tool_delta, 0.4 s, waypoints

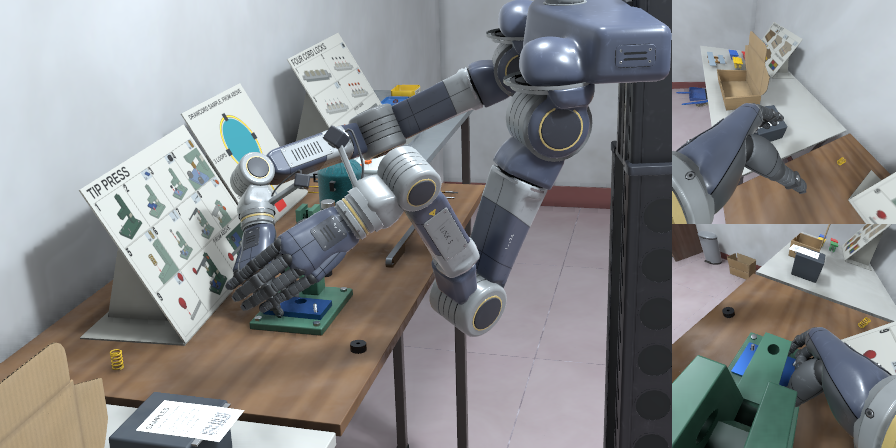R -128 685 1559, 37 92 -12, -34 2 -94, 36, tips 16 12 124, 15 80 125, 7 45 63, -10 43 56, -22 41 50. L -133 503 1253, -69 61 39, 49 0 87, 96, tips 15 12 123, 21 -106 124, 4 -106 125, -13 -107 122, -28 -104 102. Base. Camera 714, -2 33 94, 100 6 0

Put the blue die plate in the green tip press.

R500499500500500500506t500495500i500505500m500499501r500500500l500500500 L500500500500500500500 B500500500
